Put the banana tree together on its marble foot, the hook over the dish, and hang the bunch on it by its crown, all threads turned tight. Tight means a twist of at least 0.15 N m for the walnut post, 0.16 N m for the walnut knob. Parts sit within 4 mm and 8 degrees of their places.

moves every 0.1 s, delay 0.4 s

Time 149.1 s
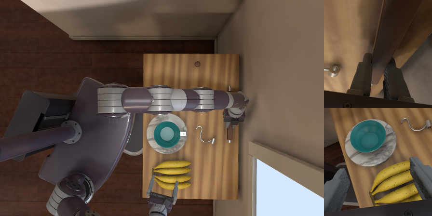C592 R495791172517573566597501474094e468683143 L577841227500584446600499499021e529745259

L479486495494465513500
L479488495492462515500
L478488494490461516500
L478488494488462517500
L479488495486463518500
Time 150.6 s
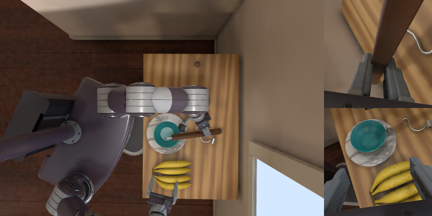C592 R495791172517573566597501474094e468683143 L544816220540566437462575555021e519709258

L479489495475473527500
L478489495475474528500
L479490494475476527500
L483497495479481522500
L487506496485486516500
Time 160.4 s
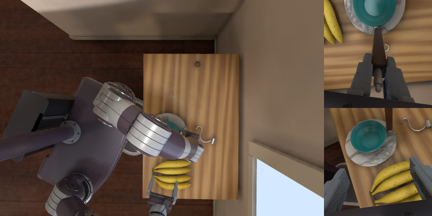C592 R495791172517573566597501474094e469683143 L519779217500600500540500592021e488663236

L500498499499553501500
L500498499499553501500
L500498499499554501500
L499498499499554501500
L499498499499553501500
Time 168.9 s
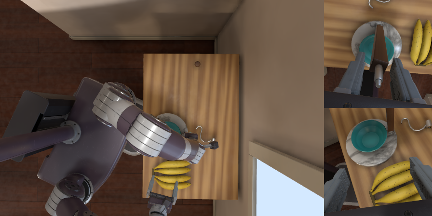C592 R495791172517573566597501474094e468683143 L519778216499600501497501400040e487663236

L499500500501450500500
L499500500501450499500
L499499501501450499500
L499499501501450500500
L499499501500449500500
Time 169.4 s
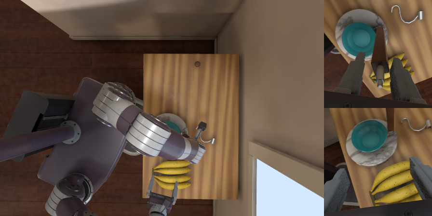C592 R495791172517573566597501474094e468683143 L519778216498600500581502442040e487663237

L499499500500449500500
L499499500501450500500
L499499500501449500500
L499499501501449500500
L499499501501450500500
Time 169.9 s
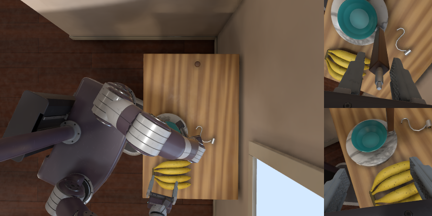C592 R495791172517573566597501474094e468683143 L519778216499600499594502535040e487663237

L499500500501450499500
L499500500501450499500
L499499501501449500500
L499499501501449500500
L499499500501450499500
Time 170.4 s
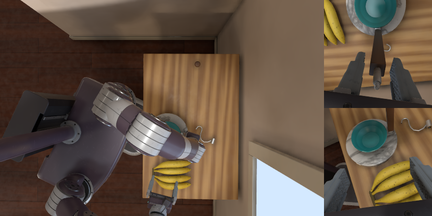C592 R495791172517573566597501474094e468683143 L519778216499600500523501597040e487663237

L499499500501449499500
L499499501500449500500
L499499501500453500500
L499499501500472499500
L499499500500491499500
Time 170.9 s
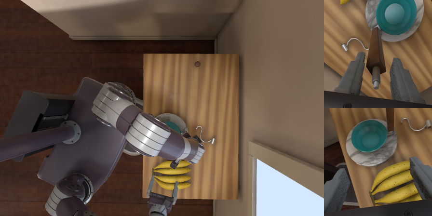C592 R495791172517573566597501474094e468683143 L519778216499600500432499573040e487663237

hold
hold
L501501500
L502502499500501500460
hold
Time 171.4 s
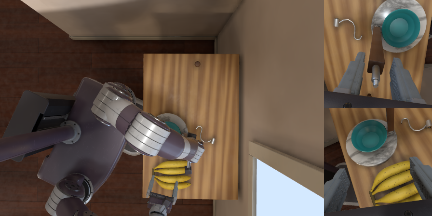C592 R495791172517573566597501474094e468683143 L519778216500600500403500526040e487663237

L500500500500500500500
hold
L499500500500503500500
L499500500500522500500
L499500501500541500500
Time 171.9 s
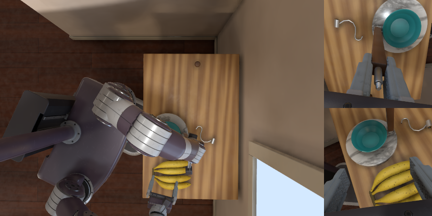C592 R495791172517573566597501474094e468683143 L519779215500600500404500527021e487663236

L500500500500549500500
L500500500500551500500
L500500500499551501500
L500500500499551501500
L500500500500551500500
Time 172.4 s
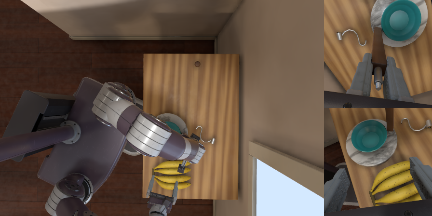C592 R495791172517573566597501474094e469683143 L519779215500600500423500564021e487663236

L500500500500551500500
L500500500499552500500
L500500500500552501500
L500500500500551500500
L500500500499551500500
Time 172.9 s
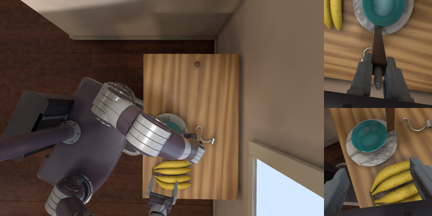C592 R495791172517573566597501474094e469683143 L519779215500600500510500599021e487663236

L500499500499551500500
L500499499499551500500
L500499499499551500500
L500499499499551500500
L499499499499551501500
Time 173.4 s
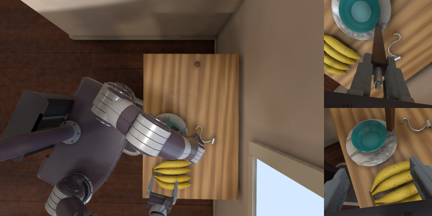C592 R495791172517573566597501474094e469683143 L519779216500600500589500546021e487663236

L499499499499551501500
L499499499499551501500
L499499499499551501500
L499499500499551501500
L499499500499551501500
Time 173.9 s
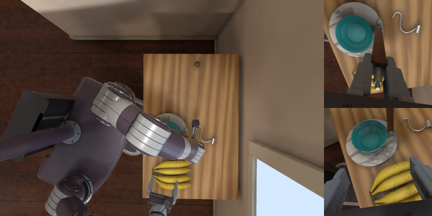C592 R495791172517573566597501474094e469683143 L519779216500600500588500452021e487663236

L499499500499551501500
L499499500499547501500
L499499500499529501500
L499499500499510501519
hold
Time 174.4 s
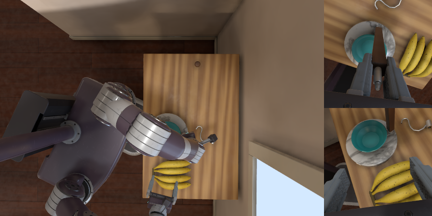C592 R495791172517573566597501474094e469683143 L520779215500600500508500400021e487663236

hold
hold
L499499500500496500500
L499499500501478500500
L499500501501459500500
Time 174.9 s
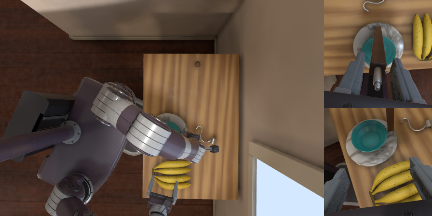C592 R495791172517573566597501474094e468683143 L520779215500600499472499404040e487664237

L499500501500451499500
L499499500500449499500
L499499500500449500500
L499499501501450500500
L499499501501450500500
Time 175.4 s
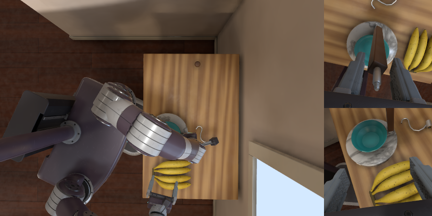C592 R495791172517573566597501474094e468683143 L520779215500600500515500401040e487664236

L499499500500450500500
L499499500500449500500
L499499501501449500500
L499500501501450500500
L499500500500450500500
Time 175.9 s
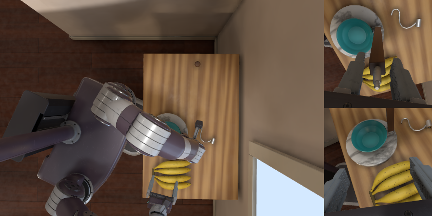C592 R495791172517573566597501474094e468683143 L520779215500600499590500457040e487663237

L499499500500449500500
L499499501501449500500
L499499501501450500500
L499499500500450500500
L499499500500449499500
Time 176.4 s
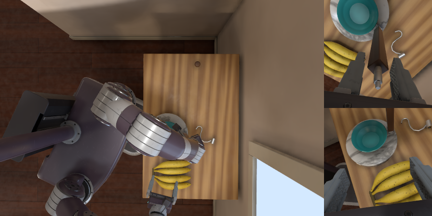C592 R495791172517573566597501474094e468683143 L520779215500600500586500552040e487664236

L499499501501449499500
L499499501500450500500
L499500500500450500500
L499500501500450500500
L499499501500449500500
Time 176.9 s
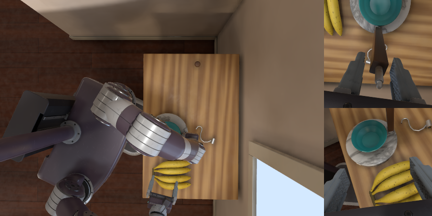C592 R495791172517573566597501474094e468683143 L520779215500600500504500600040e487664236

L499499500501449500500
L499499500501453500500
L499499501500471499500
hold
hold
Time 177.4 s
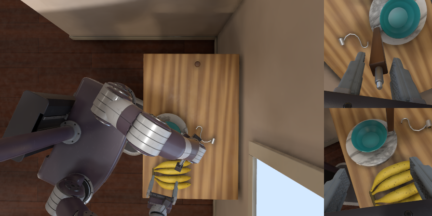C592 R495791172517573566597501474094e468683143 L520779215499600500419499559040e487664237

hold
L498499499
L498499498500500500460
hold
hold
hold
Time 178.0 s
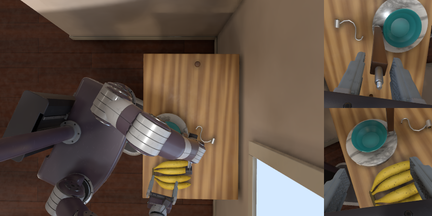C592 R495791172517573566597501474094e468683143 L520779215500600500404500528040e487664237

L499499500500504500500
L499499500500522500500
L499499500499541500500
L499499500499549501500
L500499499499551501500
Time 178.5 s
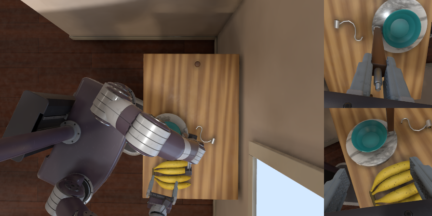C592 R495791172517573566597501474094e468683143 L519779215500600500404500528021e487664236

L500499499499551501500
L500499499499550501500
L500499499499550501500
L500499499499551501500
L499499498500551501500
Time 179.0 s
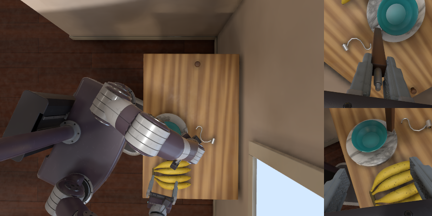C592 R495791172517573566597501474094e469683143 L519779215500600500447500585021e487664236

L499499498500551500500
L498499499499551501500
L498499499499551501500
L498499499499551501500
L497499499499551501500
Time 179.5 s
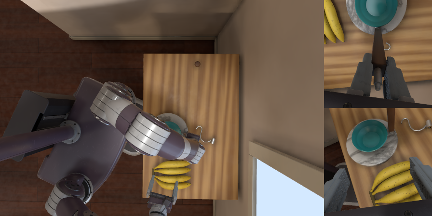C592 R495791172517573566597501474094e469683143 L519779215500600500540500592021e487664236

L497499499499551501500
L497499499499550501500
L496499499499550501500
L496499500499551501500
L495499500499551501500
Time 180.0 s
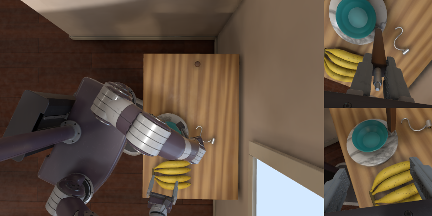C592 R495791172517573566597501474094e468683143 L520779215500600500598500517021e487664236

L495499501499551501500
L495499501499551501500
L495500502500550502500
L496500502500551502500
L495500502500547502500
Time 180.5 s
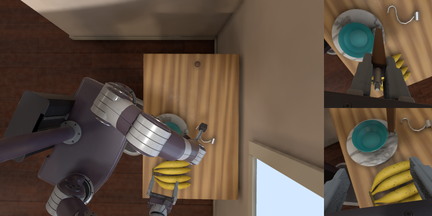C592 R495791172517573566597501474094e468683143 L520779214501600500569500428021e487664236

L495500502500529502500
L495500502500510502519
hold
L496499502
hold
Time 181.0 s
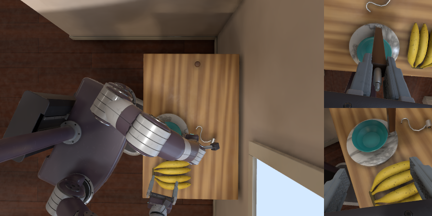C592 R495791172517573566597501474094e468683143 L520779214501600500481500402021e486664236

L500499500500496500500
L500500500500478500500
L500499500500459500500
L499499501501450500500
L499499501501449500500
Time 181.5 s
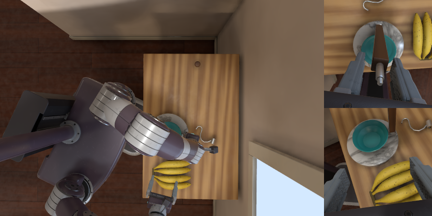C592 R495791172517573566597501474094e468683143 L519779215500600500472500404040e487664237

L499499500501449499500
L499499500501450499500
L499499500500450500500
L499500501500449500500
L499500501501450500500
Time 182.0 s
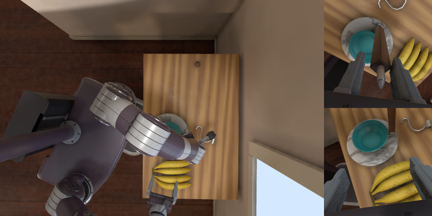C592 R495791172517573566597501474094e468683143 L519779215499600500543500410040e487664237

L499499501501450500500
L499499500501449500500
L499499500500449500500
L499499500500450499500
L499499501501450500500
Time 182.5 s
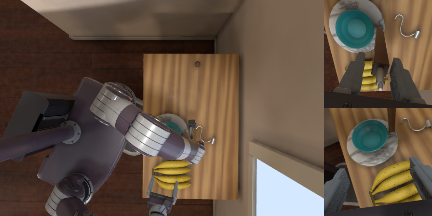C592 R495791172517573566597501474094e468683143 L519779215500600500599500486040e487664236

L499499501501449500500
L499500500500449500500
L499500500500450500500
L499499501501450500500
L499499501501449499500
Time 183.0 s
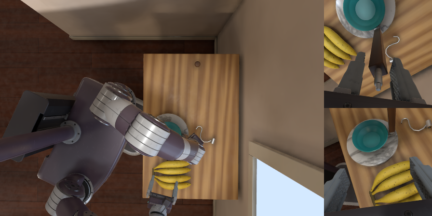C592 R495791172517573566597501474094e468683143 L519779215500600500567500574040e487664236

L499499500501449499500
L498499500500450500500
L499499501500450500500
L499499501501450499500
L499499500501453499500
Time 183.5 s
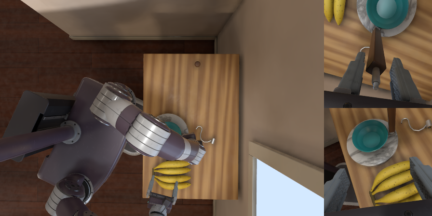C592 R495791172517573566597501474094e468683143 L519779215500600500475499597040e487664236

L499500500500471500500
hold
L499499501
hold
hold
